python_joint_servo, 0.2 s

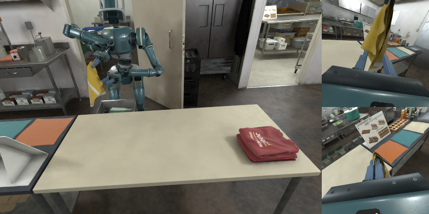R joints 117 9 -113 101 59 -103 -58, 540 -88 1139, 74 -51 -44, -57 -82 0, 3. L joints 29 25 -63 112 -34 -35 68, 492 -49 997, 82 -57 -1, -57 -82 0, 42. Torso joints 424. Base. Camera 1708 356 1524, -85 0 -53, 2 100 -5
right.servo_j([2.035, 0.154, -1.967, 1.762, 1.026, -1.797, -1.018])
right.gripper.move(0.003)
left.servo_j([0.514, 0.430, -1.102, 1.962, -0.587, -0.615, 1.194])
left.gripper.move(0.042)
torso.move(0.424)
base.move(0.000, 0.000, 0.000)

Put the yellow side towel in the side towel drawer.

right.gripper.move(0.000)
left.servo_j([0.545, 0.413, -1.107, 1.952, -0.553, -0.630, 1.177])
